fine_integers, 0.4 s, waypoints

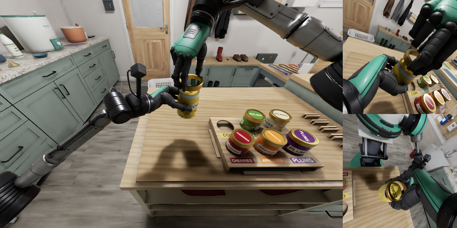R 507 -56 280, 8 -5 -100, -75 66 -10, 65, tips 15 5 124, 24 85 126, 6 85 125, -10 42 56, -22 42 51. L 506 -53 202, 2 -93 -38, -100 -1 -1, 65, tips 15 -10 124, 20 -90 126, 4 -91 125, -13 -89 122, -28 -87 110. Base. Head 0 30. Camera 179 0 435, 75 0 -66, 0 -100 0
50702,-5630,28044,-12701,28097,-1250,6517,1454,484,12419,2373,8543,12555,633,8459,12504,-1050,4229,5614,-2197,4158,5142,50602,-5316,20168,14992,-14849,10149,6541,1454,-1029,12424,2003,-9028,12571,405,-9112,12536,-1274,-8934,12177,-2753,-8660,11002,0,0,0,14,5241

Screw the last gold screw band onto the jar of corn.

50550,-5357,27509,-12556,28261,-1909,5137,1594,1985,12454,2289,7753,12541,637,7831,12413,-1071,4251,5594,-2101,4028,5267,50567,-5201,20318,14987,-14851,10161,5132,1781,-4225,11815,1975,-7134,12546,445,-8220,12414,-1241,-8501,12177,-2782,-8847,10908,6,-106,5,18,5244
